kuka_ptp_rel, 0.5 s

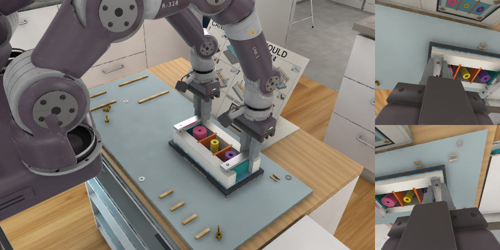R joints 6 43 32 75 3 29 -9, 495 -230 102, 0 2 -100, 1 -100 -2, 21. L joints -26 56 19 67 2 38 24, 502 -28 103, 0 -2 -100, 0 -100 2, 21. Torso joints 820. Base. Camera -27 -658 687, 48 64 -61, 80 -60 0

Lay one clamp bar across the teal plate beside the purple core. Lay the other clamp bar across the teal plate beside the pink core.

R: PTP_REL {A1 2.47, A2 2.78, A3 -0.32, A4 -2.59, A5 8.14, A6 1.55, A7 -9.68}
R: GRIP(12.7)
L: PTP_REL {A1 1.77, A2 -0.21, A3 1.79, A4 1.04, A5 6.61, A6 -4.08, A7 -7.85}
L: GRIP(12.7)
